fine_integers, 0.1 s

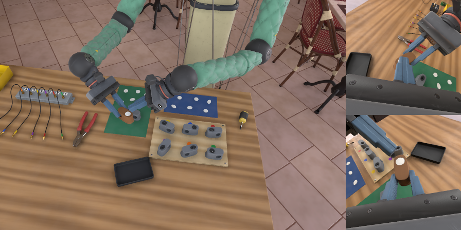R 732 -433 126, 47 66 -59, 81 -58 0, 27. L 749 -386 169, 14 -80 -58, -99 -17 0, 0. Camera 1296 -288 801, -64 5 -77, -1 100 7
73150,-43308,12561,-22084,-11297,-11185,2725,74911,-38567,16885,18103,-15236,9341,0

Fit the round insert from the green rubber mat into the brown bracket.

73934,-43087,12558,-21931,-11458,-11105,1782,74817,-37850,17383,18105,-15236,9338,4000
